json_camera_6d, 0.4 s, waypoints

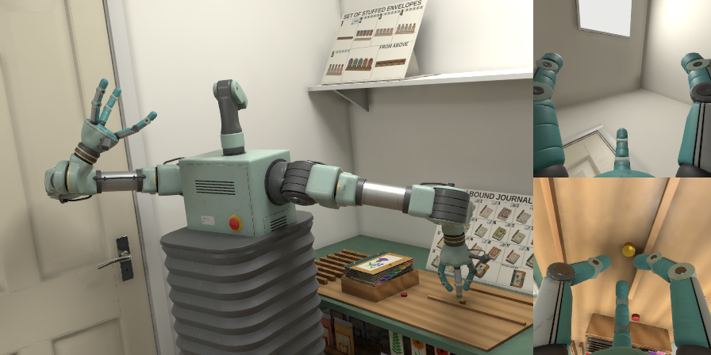R 564 328 1846, 16 94 29, -94 24 -25, 34, tips 0 -25 147, 22 12 146, -22 13 146. L -353 -198 1554, 55 -83 1, 83 55 2, 142, tips 0 82 147, 71 -41 147, -71 -41 147. Base. Camera 756, -11 -98 -17
{"right": {"position": [0.564, 0.328, 1.846], "rotation": [0.308, 0.236, -0.922, -0.938, 0.238, -0.252], "gripper": 0.034, "thumb": [0.000, -0.025, 0.147], "index": [0.022, 0.012, 0.146], "middle": [-0.022, 0.013, 0.146]}, "left": {"position": [-0.353, -0.198, 1.554], "rotation": [0.021, -0.002, -1.000, 0.832, 0.555, 0.016], "gripper": 0.142, "thumb": [0.000, 0.082, 0.147], "index": [0.071, -0.041, 0.147], "middle": [-0.071, -0.041, 0.147]}, "base": [0.000, 0.000, 0.000]}

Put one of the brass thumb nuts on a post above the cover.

{"right": {"position": [0.571, 0.325, 1.832], "rotation": [0.564, 0.103, -0.819, -0.817, 0.215, -0.536], "gripper": 0.013, "thumb": [0.000, -0.013, 0.142], "index": [0.009, 0.005, 0.140], "middle": [-0.008, 0.004, 0.140]}, "left": {"position": [-0.353, -0.198, 1.554], "rotation": [0.020, -0.003, -1.000, 0.832, 0.554, 0.015], "gripper": 0.142, "thumb": [0.000, 0.082, 0.147], "index": [0.071, -0.041, 0.147], "middle": [-0.071, -0.041, 0.147]}, "base": [0.000, 0.000, 0.000]}
